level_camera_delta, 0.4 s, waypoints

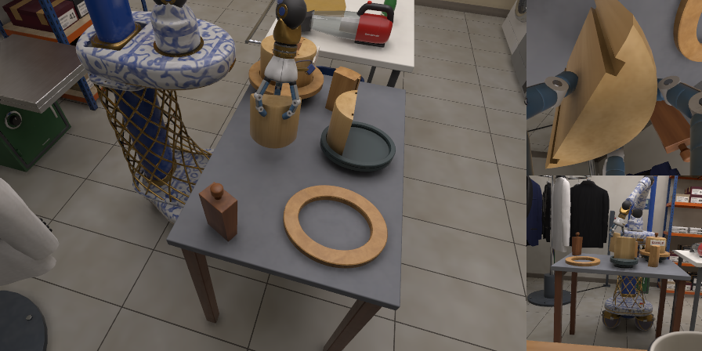R 49 595 724, -11 94 -31, -7 -32 -95, 59, tips 0 -44 146, 28 18 145, -29 19 145. Base. Camera 1540, 2 77 64, 100 -3 0

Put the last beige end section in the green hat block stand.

R500474500500500500485t500523494i486484493m516483492 B500500500
